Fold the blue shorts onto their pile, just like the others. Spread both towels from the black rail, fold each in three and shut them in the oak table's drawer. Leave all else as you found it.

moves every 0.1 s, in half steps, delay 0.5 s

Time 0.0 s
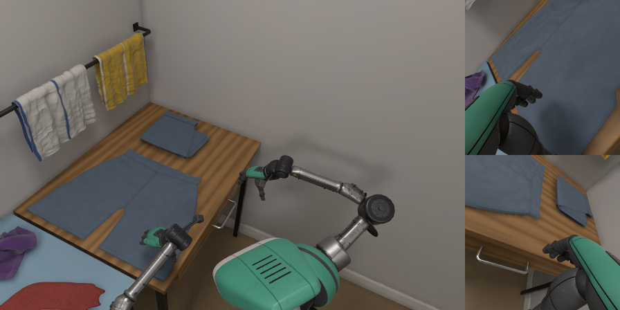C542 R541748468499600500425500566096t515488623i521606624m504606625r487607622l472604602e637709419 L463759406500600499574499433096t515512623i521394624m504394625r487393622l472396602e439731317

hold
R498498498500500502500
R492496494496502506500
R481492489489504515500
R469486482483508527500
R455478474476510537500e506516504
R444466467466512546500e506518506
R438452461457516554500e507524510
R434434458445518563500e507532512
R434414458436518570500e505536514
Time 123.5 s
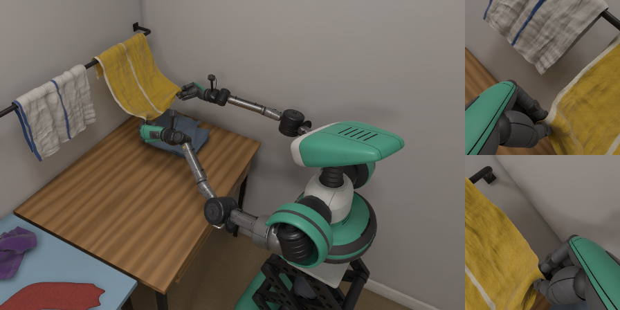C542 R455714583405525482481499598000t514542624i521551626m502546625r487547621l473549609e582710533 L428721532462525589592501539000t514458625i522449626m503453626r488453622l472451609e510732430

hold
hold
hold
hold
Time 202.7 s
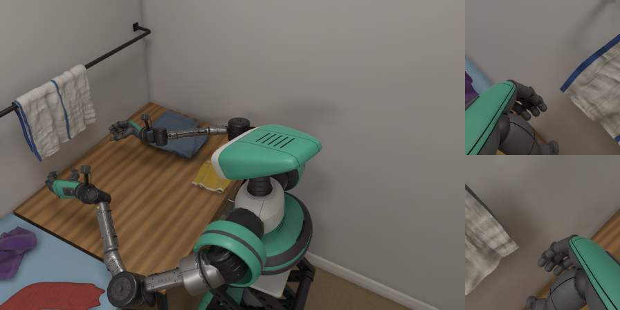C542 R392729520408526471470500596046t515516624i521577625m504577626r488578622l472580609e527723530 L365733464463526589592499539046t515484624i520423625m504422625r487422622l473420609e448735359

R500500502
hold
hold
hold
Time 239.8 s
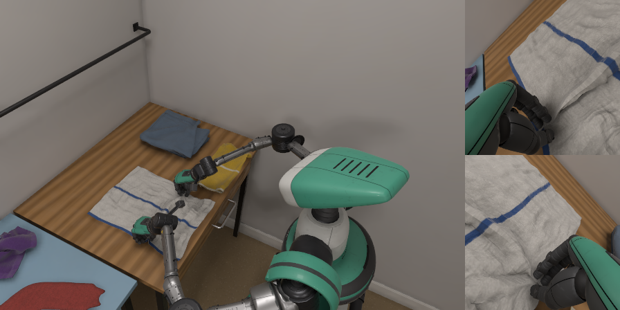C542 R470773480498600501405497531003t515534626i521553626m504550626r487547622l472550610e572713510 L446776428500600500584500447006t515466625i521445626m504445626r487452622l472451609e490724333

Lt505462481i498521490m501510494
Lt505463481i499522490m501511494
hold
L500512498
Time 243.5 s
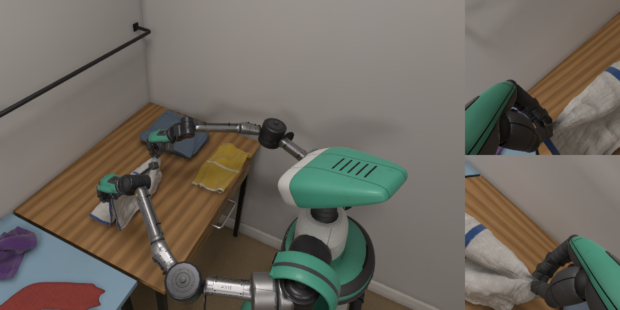C542 R441731493481598506407480530000t516537625i522552626m507550626r487547622l472549610e558701501 L417734441482598510583520449000t515462624i520447626m504447626r488453622l472451609e487709351

hold
hold
hold
hold
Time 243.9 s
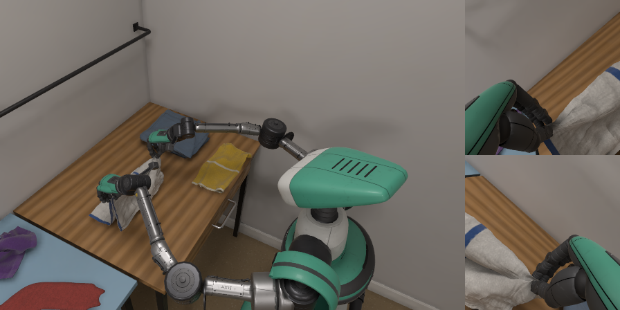C542 R442731493481598506407480530000t516537625i522552626m507550626r487547622l472549610e558701501 L417734441482598510583520449000t515462624i520447626m504447626r488453622l472451609e487709351

hold
hold
hold
hold
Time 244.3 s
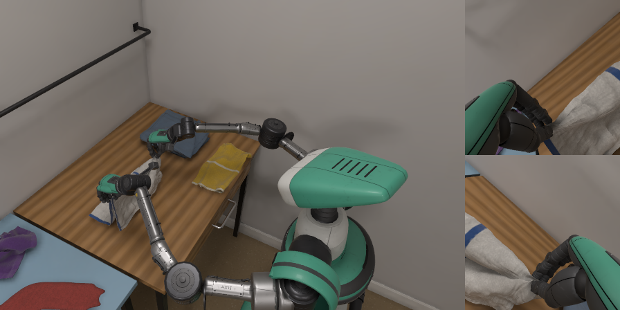C542 R442731493481598506407480530000t516537625i522552626m507550626r487547622l472549610e558701501 L417734441482598510583520449000t515462624i520447626m504447626r488453622l472451609e487709351

hold
hold
hold
hold
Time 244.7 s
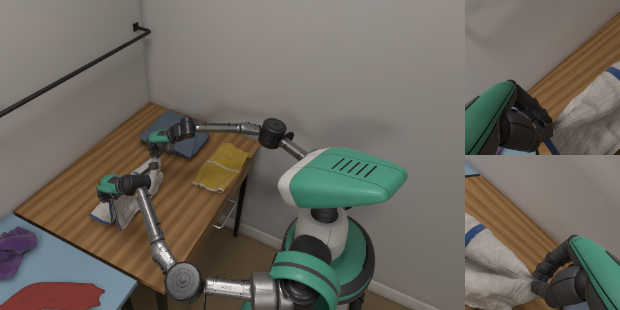C542 R442731493481598506407480530000t516537625i522552626m507550626r487547622l472549610e558701501 L417734441482598510583520449000t515462624i520447626m504447626r488453622l472451609e487709351

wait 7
R508508498502500502500 L508508496500502500500
R516518495502500504500 L516518491502502502500
R522522493502500504500e523504519 L517522489504502504500
R522520493502500506500 L519520489504502504500
R525518489 L525518487504500504500
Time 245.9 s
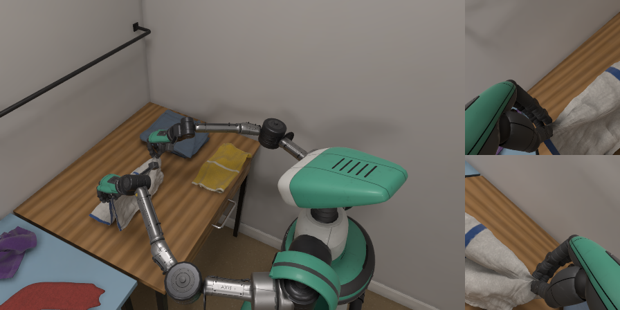C542 R442731493481598506407480530000t516537625i522552626m507550626r487547622l472549610e558701501 L417734441482598510583520449000t515462624i520447626m504447626r488453622l472451609e487709351

R531520486500500504500 L531520484502500504500e502510462
R531518486502500504500 L531518484502500504500
R533518484502500504500 L533516484
R537514482 L537516484502500502500
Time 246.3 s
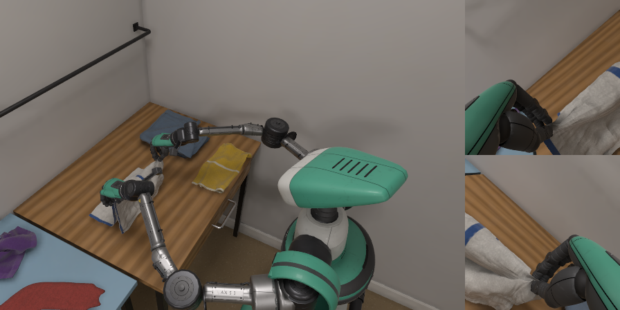C542 R445735492478597508408477530000t516537625i522552626m507550626r487547622l472549610e561702504 L420738440481597512582523448000t515462624i520447626m504447626r488453622l472451609e487711347

R541514482500500502500 L541514482
R541512480500500502500 L543514480500500502500
R543514480500500502500e529500514 L541512480500500502500
R543516480 L541516480
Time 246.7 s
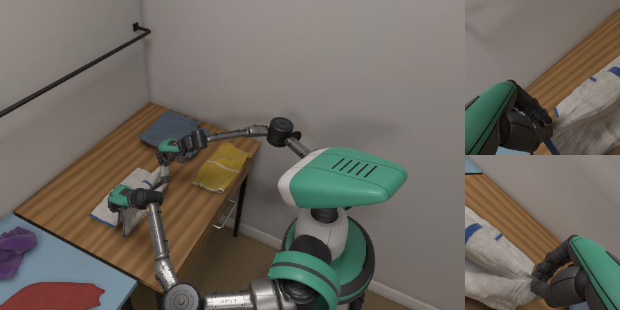C542 R451739490474596509408473530000t516537625i522552626m507550626r487547622l472549610e567704508 L426742437478596514582527449000t515462624i520447626m504447626r488453622l472451609e488714339

R541518480502500502500 L543520480502500502500
R541522480 L543522482
R543522480500500502500 L543524482e510504469
R543528480 L543528480500500500500
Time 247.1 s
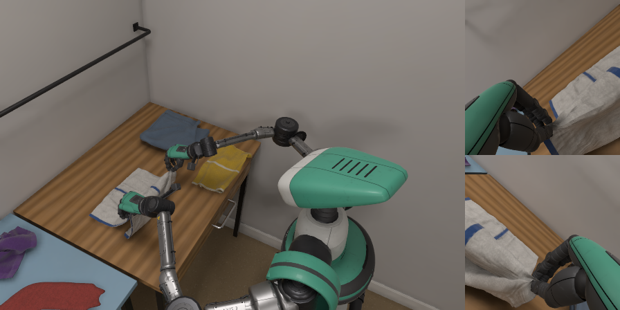C542 R459742486472596509409471530000t516537625i522552626m507550626r487547622l472549610e573706512 L435745433476596515581529449000t515462624i520447626m504447626r488453622l472451609e489716331

R543532480500500502500 L543532480500500502500
R543534480 L541536480
R543536480502500502500 L541536480500500502500
R541536480 L543534482502502502500
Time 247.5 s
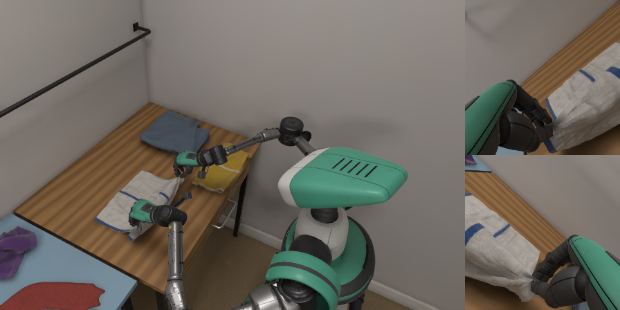C542 R468746481471595510410469529000t516537625i522552626m507550626r487547622l472549610e579707514 L444749428474595517581530450000t515462624i520447626m504447626r488453622l472451609e491719324

R541534480 L543534482
R543534480500500502500e520510505 L543536480500500502500
R543534480e520510505 L541536480e513508479
R539530482e518512503 L537530482502500502500
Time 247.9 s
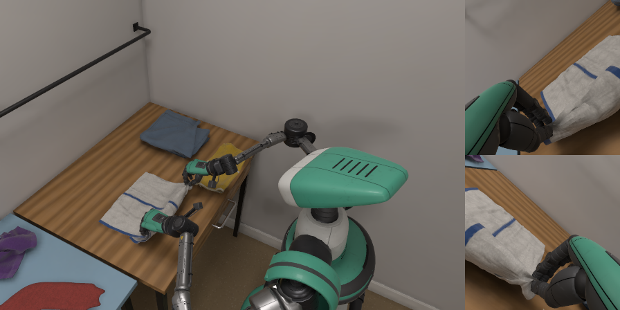C542 R478753477469595510410468530000t516537625i522552626m507550626r487547622l472549610e585710516 L453756424473595517580532450000t515462624i520447626m504447626r488453622l472451609e494721318

R533524484502500502500e514510501 L533522484
R531522484 L533522484
R531518484 L533520486500500502500
R535518484500500500500 L533520484
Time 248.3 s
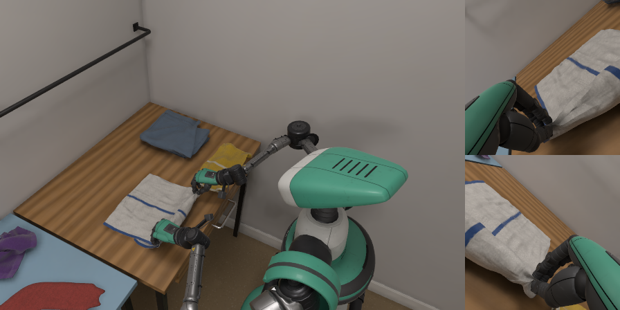C542 R487761473468594511411466529000t516537625i522552626m507550626r487547622l472549610e590713517 L462764420472594518580534450000t515462624i520447626m504447626r488453622l472451609e497724313

R533514484 L531514484
R522508491 L522508491
hold
hold
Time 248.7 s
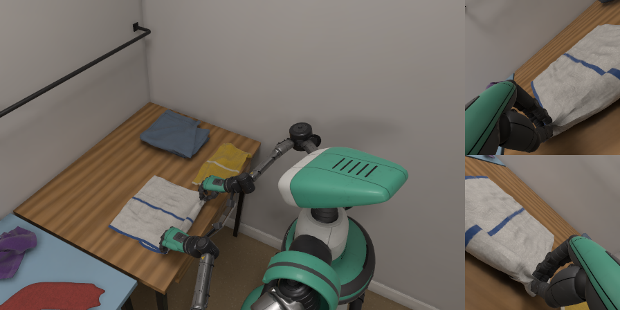C542 R494766470466594511411465529000t516537625i522552626m507550626r487547622l472549610e593716518 L469769416471594519579535450000t515462624i520447626m504447626r488453622l472451609e500726309

hold
hold
R500498498
hold
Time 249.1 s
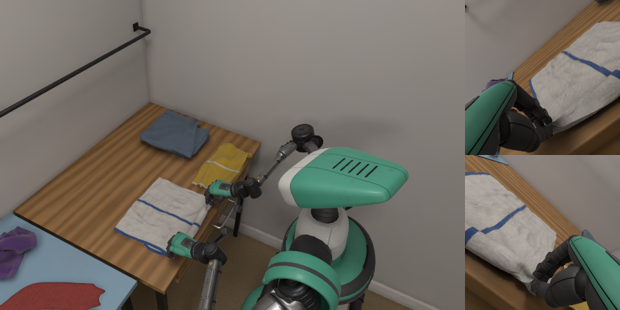C542 R500769467466593511411464529000t516537625i522552626m507550626r487547622l472549610e596718518 L475772414470593519579536450000t515462624i520447626m504447626r488453622l472451609e502727307

hold
R500498500
hold
R500498500
Rt503535482l500501500 Li499521490r500499500l500499500
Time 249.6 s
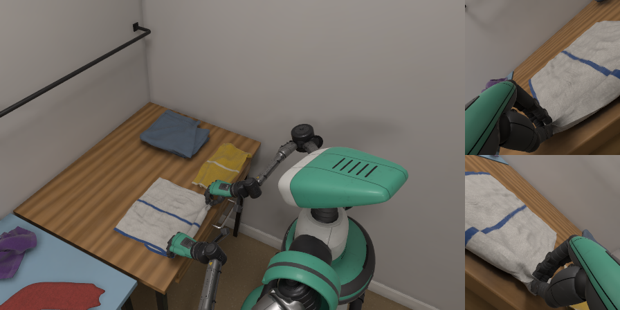C542 R499769467466594511411465529000t516537625i522552626m507550626r487547622l472549610e596718518 L475772414470593519579535450000t515462624i520447626m504447626r488453622l472451609e502727307

R502498498500500502500t501523490i499491496m497497497r499508501l498506501 L502498498t503479490i500509495m500502497r499491501l498492502
R504498498t499498498i499511500m498514500r499519501l497520502 L504498498t501507500i501488500m500489500r498475502l497479502
R506498498t499478500i499525500m498527499r499527501l500530500 L506498498t500528501i500475500m500471500r498467500l500467500
R506498498500498500500t499473501m499525500r500523499 L506498500t500532501i500471499m500474499r500475499
R506496498t500480501i500516499m499516499r501513499 L506496500t500521500i500481499m500484499r502488498
R506492498500500498500r501506499l502505499 L506492498t500507499i500493499m500495499r502495499l502494498
R504490498l501502499 L504490498500498498500
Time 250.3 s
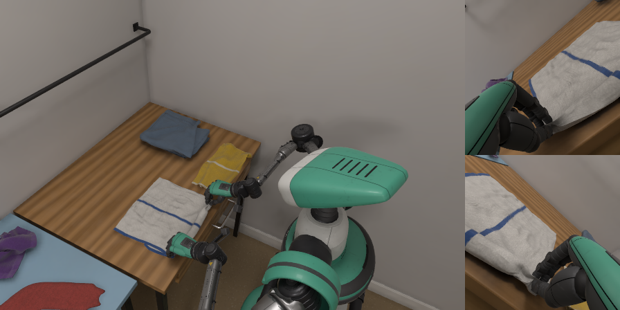C542 R499769467466593511411464529000t516539624i522553626m505552626r487552622l471553610e596718518 L475772414470593519579535450001t515461624i521445626m504445626r487448622l470446611e502727307

R504488496500500496500i500501500 L504488498498498496500
R502482498498500492500 L502480500496500494500
R500474500495500490500t500501500 L500474500493500490500
R498472502495500488500 L500472500493500488500
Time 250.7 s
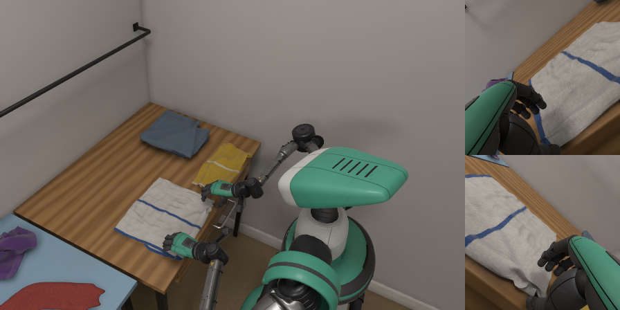C542 R501768466466593511411464528048t515515624i521578625m504579625r487578622l472580610e597717518 L476771413470594519579535450057t515489625i521417625m504418625r487418622l471416610e502727306

R498470500495500486500 L498470500493500488500
R496464500493500482500e486472501 L496464502491500486500
R496460500493500480500e482468501 L494460502489500483500e483474517
R494458502493500480500 L494458504489500481500e481470521
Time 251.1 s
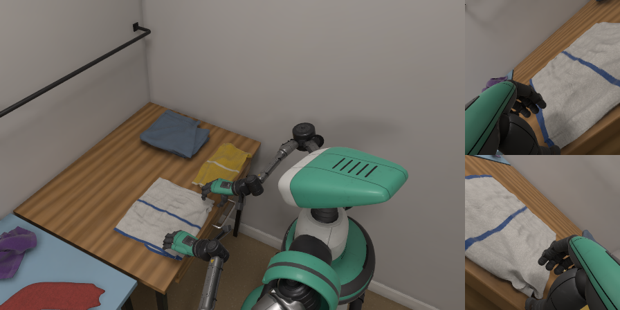C542 R501765466470595510410468529051t515514624i521580625m504580625r487580622l472582609e596716518 L477768413473595517581532450058t515490624i521417625m504417625r488416622l472414609e502726307

R494460502493500482500 L494460504489500483500
R496474500495500488500 L498474502
hold
L500498500500500500500
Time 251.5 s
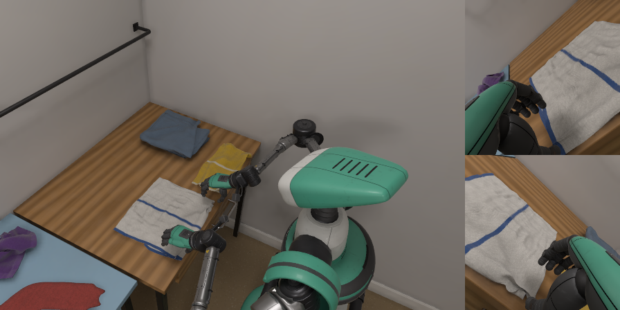C542 R501758466481598506407480530050t515514624i521580625m504580625r487580622l472582609e595712518 L477761413483598511583520448058t515490624i521417625m504417625r488416622l472414609e499723308

hold
hold
B494499500
B482498500
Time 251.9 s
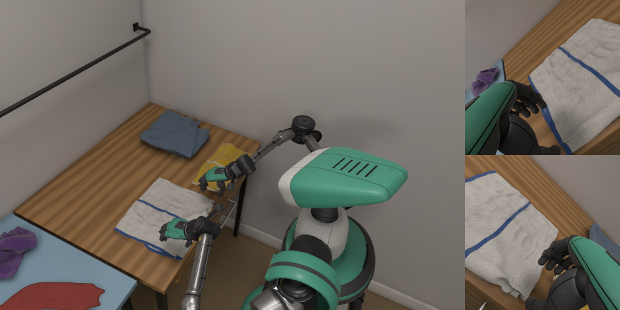C542 R501752466491600503405491530050t515514624i521580625m504580625r487580622l472582609e592707518 L476755413493600505585509447058t515490624i521417625m504417625r488416622l472414609e496718312

L506498498 B469496500
B458495499
B449494499
B442493500
B438493500
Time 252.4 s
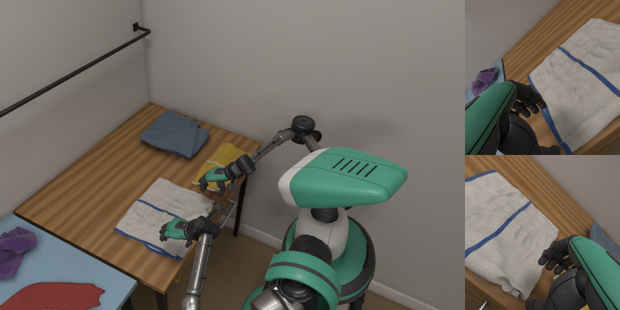C542 R501752466492600503405491530050t515514624i521580625m504580625r487580622l472582609e592707518 L477755413493600505585508447058t515490624i521417625m504417625r488416622l472414609e497718312

B436493499
B437493499
B440492500
B446493500
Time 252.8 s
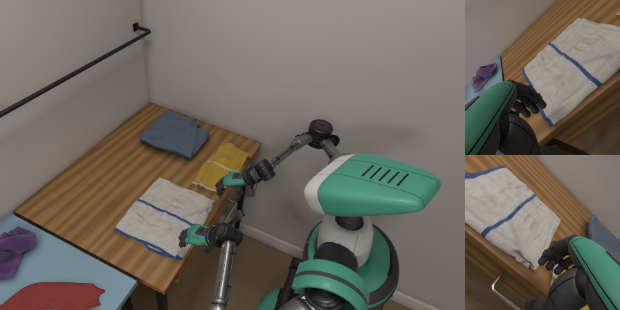C542 R521752460491600503405491531050t515514624i521580625m504580625r487580622l472582609e609707513 L496755407493600505584509447058t515490624i521417625m504417625r488416622l472414609e513718307

B454494500
B464496499
B476497500
B488499500
